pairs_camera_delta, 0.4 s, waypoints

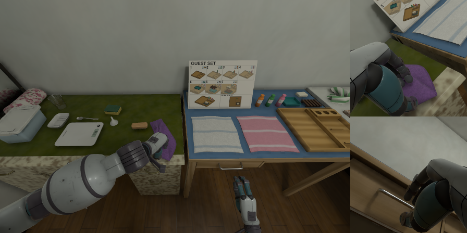R 311 335 702, -1 -53 85, 0 -85 -53, 26, tips 21 35 153, 30 81 154, 5 81 154. L -66 171 685, 5 58 82, -33 78 -53, 32, tips 21 -33 153, 30 -85 154, 6 -86 154. Base. Head 0 46. Camera 1393, 0 -70 -72

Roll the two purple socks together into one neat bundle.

R: position x=+0 y=+0 z=+0 thumb thumb_x=+0 thumb_y=+1 thumb_z=+0 index index_x=+0 index_y=+1 index_z=+0 middle middle_x=+0 middle_y=+1 middle_z=+1 | L: position x=+0 y=+21 z=+20 rotation rx=+0.2 ry=+1.2 rz=+0.4 grip=-1 thumb thumb_x=+0 thumb_y=+1 thumb_z=+0 index index_x=+0 index_y=+1 index_z=+0 middle middle_x=+0 middle_y=+2 middle_z=+0 | base forward=+0 left=+0 turn_left=+0.0
